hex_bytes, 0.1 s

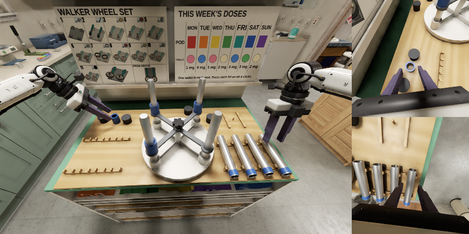R 398 415 305, 2 97 -26, 100 0 5, 50. L -338 420 458, 46 86 20, 40 0 -92, 53. Base. Head -3 44. Camera 494, 0 69 72, 100 0 0

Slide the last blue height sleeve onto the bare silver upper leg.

8008008008008008009B67FF7FB88E800800800953800800800800800
